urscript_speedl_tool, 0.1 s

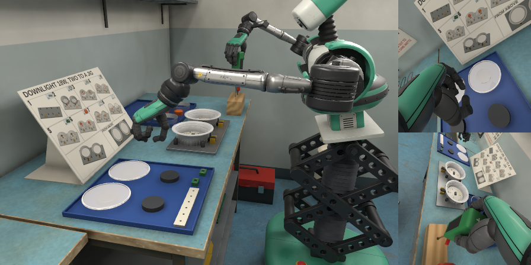R 183 201 1437, 0 100 -3, -65 -3 -76, 36, tips 15 22 124, 19 72 125, 4 73 125, -13 63 121, -27 68 109. L -133 325 756, 1 100 0, 100 -1 -6, 4, tips 17 -33 106, 18 -61 108, 7 -43 74, -10 -40 66, -21 -39 60. Base. Camera 1229, 0 36 93, 100 0 0

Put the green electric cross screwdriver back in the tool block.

speedl(in_tool([-0.003, -0.005, 0.024, 0.00, 0.00, 0.00]), a=5) # right
rq_move(201) # right
set_thumb([0.000, 0.000, 0.000]) # right
set_index([0.000, 0.000, 0.000]) # right
set_middle([0.000, 0.000, 0.000]) # right
set_ring([0.000, 0.000, 0.000]) # right
set_little([0.000, 0.000, 0.000]) # right
speedl(in_tool([0.000, 0.000, 0.000, 0.00, 0.00, 0.00]), a=5) # left
rq_move(244) # left
set_thumb([0.000, 0.000, 0.000]) # left
set_index([0.000, 0.000, 0.000]) # left
set_middle([0.000, 0.000, 0.000]) # left
set_ring([0.000, 0.000, 0.000]) # left
set_little([0.000, 0.000, 0.000]) # left
set_base([0.000, 0.000, 0.00])
